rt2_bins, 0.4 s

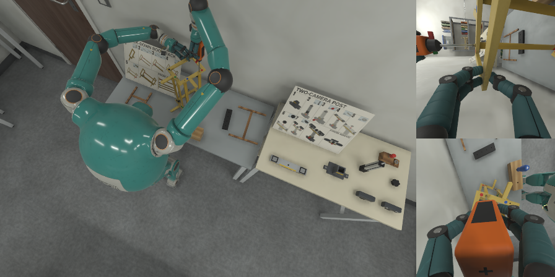R 496 -169 492, -2 1 -100, -98 17 3, 35, tips 0 -25 144, 12 26 145, -12 27 146. L 552 -68 343, -17 -95 -25, 5 25 -97, 4, tips 0 10 145, 12 -11 146, -12 -11 147. Base. Camera -155 -489 1295, 31 12 -94, 40 -92 1

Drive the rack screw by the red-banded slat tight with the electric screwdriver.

0 128 129 130 129 128 132 214 128 128 128 128 128 128 128 128 128 128 128 128 128 128 128 255 128 128 128 128 128 128 128 128 128 128 128 128
